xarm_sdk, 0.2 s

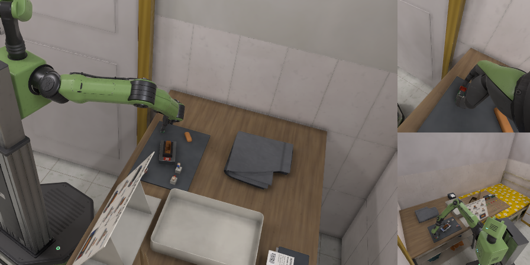R 455 -402 33, -11 25 -96, 91 41 0, 23, tips 15 20 125, 15 74 125, 6 43 74, -10 40 65. Camera -732 -1204 1312, 66 34 -67, 54 -83 11
arm.set_servo_cartesian([455.2, -402.3, 33.3, -179.9, -15.7, 114.0])
arm.set_gripper_position(207)
arm.move_thumb(15.0, 20.1, 124.6)
arm.move_index(14.8, 73.6, 125.1)
arm.move_middle(6.0, 43.4, 74.0)
arm.move_ring(-9.7, 40.2, 65.5)

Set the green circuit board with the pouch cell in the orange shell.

arm.set_servo_cartesian([455.3, -402.6, 33.1, -180.0, -15.4, 113.9])
arm.set_gripper_position(204)
arm.move_thumb(15.1, 19.9, 124.6)
arm.move_index(14.5, 73.6, 125.0)
arm.move_middle(5.9, 43.6, 73.2)
arm.move_ring(-9.8, 40.6, 64.9)
